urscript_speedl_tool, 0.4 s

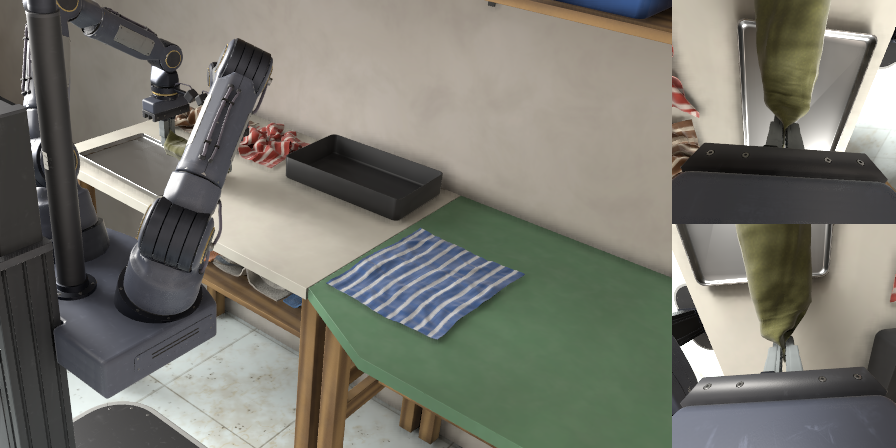R -209 839 1756, 0 100 0, 63 0 77, 5. L -369 840 1886, 0 100 0, -64 0 -77, 4. Base. Camera 919, 3 49 87, 100 -7 0

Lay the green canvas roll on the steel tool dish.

speedl(in_tool([0.136, -0.005, 0.004, 0.00, 0.00, 0.00]), a=5) # right
rq_move(245) # right
speedl(in_tool([-0.134, 0.009, 0.006, 0.00, 0.00, 0.00]), a=5) # left
rq_move(255) # left
set_base([0.000, 0.000, 0.000])
